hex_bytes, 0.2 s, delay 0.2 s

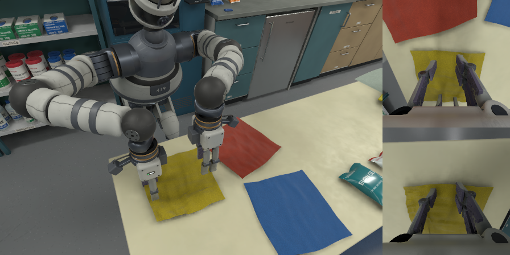R -100 523 322, 0 100 0, -39 0 92, 42. L 45 488 389, 0 100 0, 39 0 -92, 43. Camera 1343, 1 68 73, 100 -1 0

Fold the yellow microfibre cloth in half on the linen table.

800800800800800800A5D8068168AF80480184BA3F
